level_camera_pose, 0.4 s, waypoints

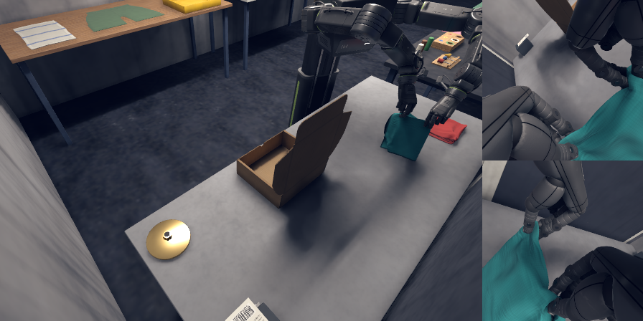R 659 630 890, 0 100 -1, -3 -1 -100, 0, tips 13 33 105, 21 46 106, 6 47 106, -8 36 47, -18 35 42. L 731 631 821, 0 100 -1, 77 0 64, 0, tips 12 -29 105, 19 -42 106, 2 -40 105, -8 -36 47, -18 -35 43. Base. Camera 796, 1 71 70, 100 -1 0
R665657472500600499497499400000t500500500i500500500m500500500r500500500l500500500 L683658455500600499577500564000t500500500i500500500m500500500r500500500l500500500 B500500500

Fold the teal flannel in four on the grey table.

R657649473500600500530499405000t502519492i497491497m499489495r499500500l501499501 L680649465500600500553500585000t503482494i498509496m503507495l501501501
